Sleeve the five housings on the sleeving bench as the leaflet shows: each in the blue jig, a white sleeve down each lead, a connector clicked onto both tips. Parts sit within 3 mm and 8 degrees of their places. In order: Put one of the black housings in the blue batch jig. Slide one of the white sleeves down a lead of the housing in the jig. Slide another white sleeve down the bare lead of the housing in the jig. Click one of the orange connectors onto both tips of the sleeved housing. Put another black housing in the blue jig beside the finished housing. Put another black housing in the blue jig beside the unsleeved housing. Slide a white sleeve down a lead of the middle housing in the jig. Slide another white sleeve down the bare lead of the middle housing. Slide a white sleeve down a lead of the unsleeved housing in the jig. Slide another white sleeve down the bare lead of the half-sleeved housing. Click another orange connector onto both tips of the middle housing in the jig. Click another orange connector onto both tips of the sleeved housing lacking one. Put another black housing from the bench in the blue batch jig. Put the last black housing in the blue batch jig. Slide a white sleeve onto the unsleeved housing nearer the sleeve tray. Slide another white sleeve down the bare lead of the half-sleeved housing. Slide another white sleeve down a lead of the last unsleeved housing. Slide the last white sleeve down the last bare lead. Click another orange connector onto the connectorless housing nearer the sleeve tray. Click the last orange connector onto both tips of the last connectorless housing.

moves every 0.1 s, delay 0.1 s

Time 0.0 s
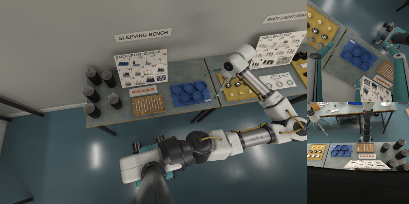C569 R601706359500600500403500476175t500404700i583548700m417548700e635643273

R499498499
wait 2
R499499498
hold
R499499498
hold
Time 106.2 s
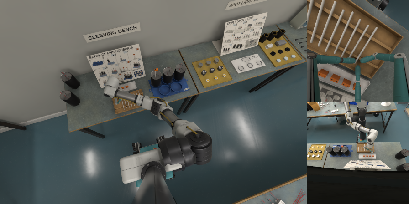C569 R427786367499600499404499471016t500486667i513508667m487507667e507712321

hold
R500499499
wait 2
R500502499
R500505499
R500508499
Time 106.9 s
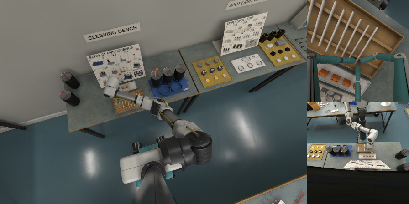C569 R427786367500600500404500471016t500486667i513508667m487507667e506712320

R499508499
R499506499
hold
hold
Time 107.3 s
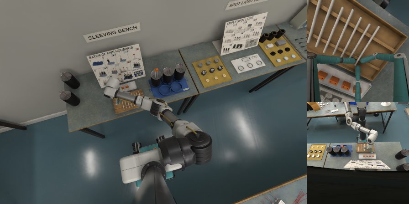C569 R427789367500600500404500471016t500486667i513508667m487507667e506712320

Rt500501500i499499500m501499500
Rt500505500i496498500m504498500
hold
Rt500505500i496498500m504498500
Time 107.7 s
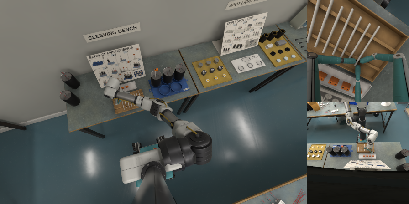C569 R427790367500600500404500471011t500489667i510506667m490506667e506712319

Rt500505500i496498500m504498500
Rt500500501i496497500m504497500
Rt500499500m504497500
Ri496497500m504496499
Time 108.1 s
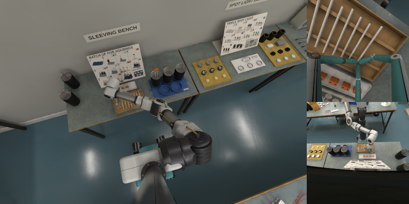C569 R427789367500600500404500471004t500491668i506505667m494504668e506712320

Rt500501499i500499500m500499499
Rt500504497i498498498m503498497
Rt500506497i496497497m505497496
hold
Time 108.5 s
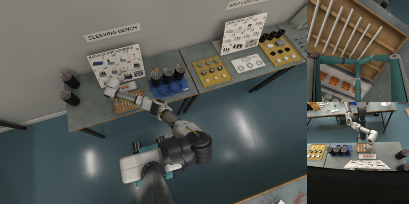C569 R427790367500600500404500471002t500491667i505504667m495504667e506712320

hold
R500496498
R501492499
R504485501501500500500
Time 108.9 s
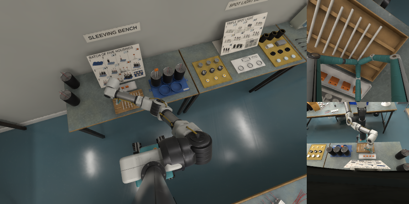C569 R427789367500600500404500471001t500493666i505504667m495504668e506712319

R509477504503500501500
R520467508506499502500
R532460513508498503500
R544455519511498503500
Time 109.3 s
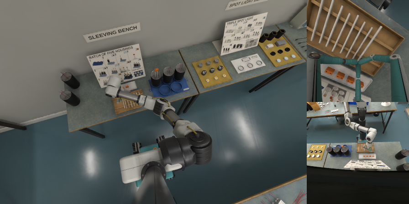C569 R431781369498600504404500471001t500493666i505504667m495504668e511714321

R552452523513498504500
R557451524515497504500
R559450525516497505500e565505506
R560450525518496506500
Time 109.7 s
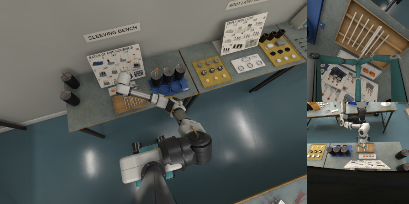C569 R448765378493598520405500468001t500493666i505504667m495504668e531717325

R559451525519497507500
R560452524521496508500
R559452524524496509500
R560453524525495510500
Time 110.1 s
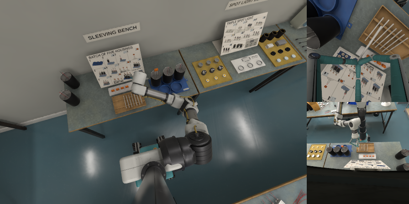C569 R468748388483590541407499464001t500493666i505504667m495504668e554717324

R559453524526495510500
R560453525527495511500
R559454525528495512500
R560454525529495514500
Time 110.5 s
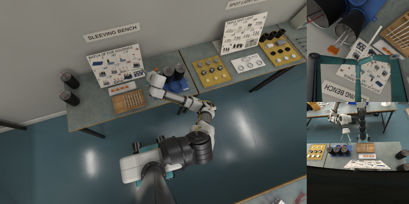C569 R487732398470571564409500458000t500493666i505504667m495504668e581714317

R560454525530494515500
R559455526531494517500e563483438
R558456526532493517500e544495437
R555460525531493517500
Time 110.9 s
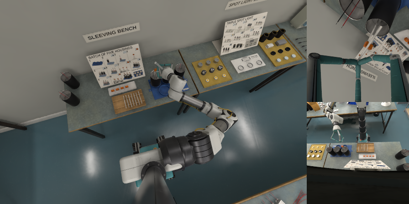C569 R506714409456539581412499452000t500493666i505504667m495504668e606707300

R552465524529494516500
R543476520523496513500
R533487515517497511500
R521496509511499507500
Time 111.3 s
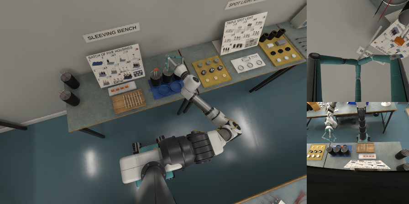C569 R521701417446505584416500446000t500493666i505504667m495504668e610711283

R510501504
hold
R500501499
hold
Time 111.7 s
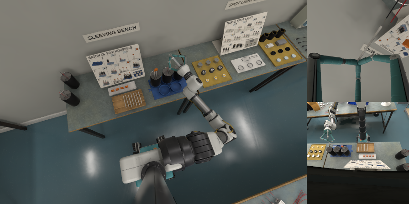C569 R525700419445497584416500445000t500493666i505504667m495504668e605718279

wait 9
R499498499
hold
hold
hold
hold
hold
hold
hold
R498500499
R498502499
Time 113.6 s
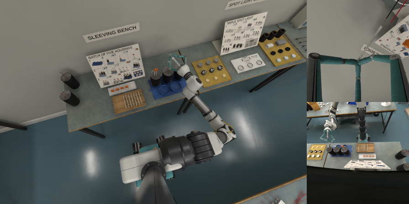C569 R525701419446496584416500446000t500493666i505504667m495504668e605719279

R498505499
R499508499
R499510499
R499510499
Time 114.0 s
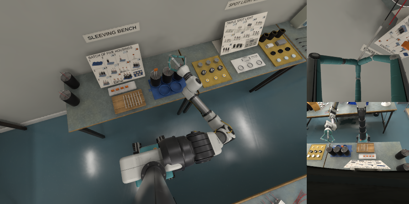C569 R525702419446496584416500445000t500493666i505504667m495504668e604720278

R499508499
hold
hold
R499500499
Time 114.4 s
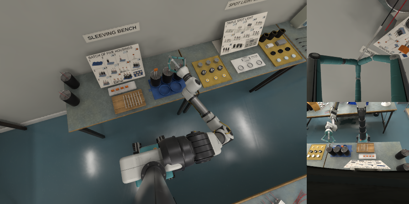C569 R525706419446496584416500446000t500493666i505504667m495504668e602721277

hold
hold
hold
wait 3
R499507498
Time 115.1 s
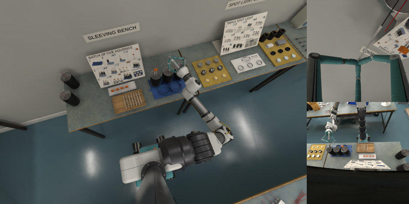C569 R525706419446496584416500446000t500493666i505504667m495504668e602722277

R500517497
R500532497
R500541497
R499547497
